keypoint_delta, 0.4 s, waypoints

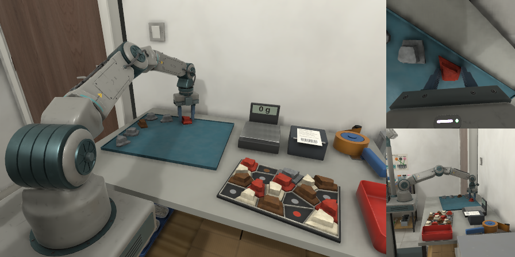R -36 425 1014, 0 100 -1, 94 0 34, 51. Base. Camera 455, 0 43 90, 100 1 0

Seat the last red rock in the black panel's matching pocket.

R499500500549501517452500483 B500500500
